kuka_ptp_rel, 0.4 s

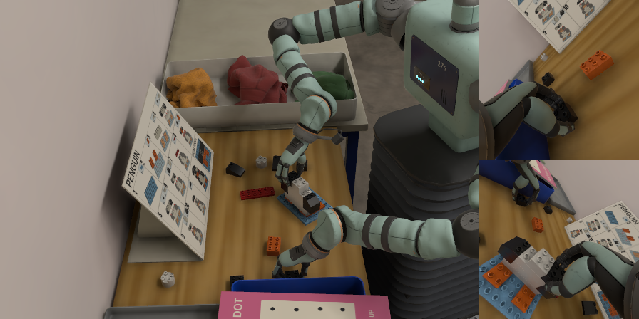R joints 73 46 -84 120 57 -85 110, 437 -57 83, 1 0 -100, 96 27 1, 26, tips 12 18 104, 19 56 105, 5 56 105. L joints 59 54 -75 95 52 -53 73, 543 190 15, 0 0 -100, -97 24 0, 28, tips 13 -17 105, 20 -58 106, 5 -58 105. Torso joints 267. Base. Camera 857 950 1083, -21 -73 -65, -94 33 -7

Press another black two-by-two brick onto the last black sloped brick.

R: GRIP(11.1)
L: PTP_REL {A1 0.07, A2 -0.09, A3 -0.03, A4 -0.36, A5 0.12, A6 0.23, A7 -0.30}
L: GRIP(11.1)
L: SET_thumb({thumb_x 1.1, thumb_y -11.0, thumb_z -4.2})
L: SET_index({index_x -1.4, index_y 8.2, index_z -2.7})
L: SET_middle({middle_x -0.1, middle_y 7.2, middle_z -2.6})
